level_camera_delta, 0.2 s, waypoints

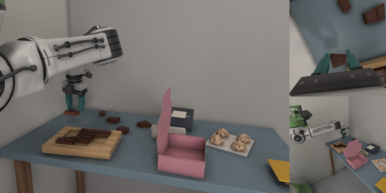R -301 319 976, -4 99 12, 94 8 -33, 52. Camera 402, 1 26 97, 100 -3 0

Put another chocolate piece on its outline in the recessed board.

R517492473494540504495
